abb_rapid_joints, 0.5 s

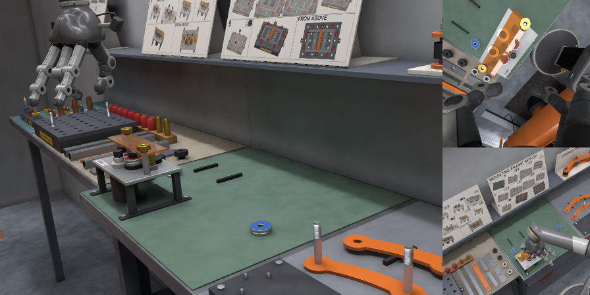R joints -5 3 6 90 -33 105 146, 504 92 241, 0 1 -100, -97 -23 0, 50, tips 0 -38 160, 30 124 158, 0 36 162, -30 125 157. Torso joints 593. Base. Camera -132 -748 388, 76 60 -27, 60 -80 -9
MoveAbsJ [-5.4,2.8,6.4,90.4,-33.1,104.9,145.7], vmax, fine, tool0;
g_MoveTo 50.2;
Set_thumb [0.0,-37.8,159.7];
Set_index [30.3,123.8,157.9];
Set_middle [0.0,35.7,161.7];
Set_ring [-30.3,124.7,156.8];
Set_torso [593.1];
Set_base [0.0,0.0,0.0];

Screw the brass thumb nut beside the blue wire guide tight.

MoveAbsJ [-5.4,1.0,6.3,91.2,-33.8,106.4,144.9], vmax, fine, tool0;
g_MoveTo 50.9;
Set_thumb [0.0,-37.9,159.6];
Set_index [30.3,125.0,157.4];
Set_middle [0.0,36.1,161.9];
Set_ring [-30.3,124.0,157.4];
Set_base [0.0,0.1,0.0];
